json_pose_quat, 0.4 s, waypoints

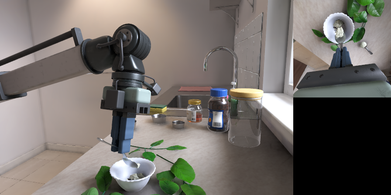R 1038 -136 114, -7 -24 -97, 96 -27 0, 8. Camera 1212 -513 288, -29 94 -17, 96 28 -4
{"arm": {"position": [1.038, -0.136, 0.114], "rotation": [0.075, 0.792, 0.597, -0.102], "gripper": 0.008}}

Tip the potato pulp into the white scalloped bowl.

{"arm": {"position": [1.046, -0.107, 0.120], "rotation": [0.203, 0.751, 0.566, -0.272], "gripper": 0.000}}
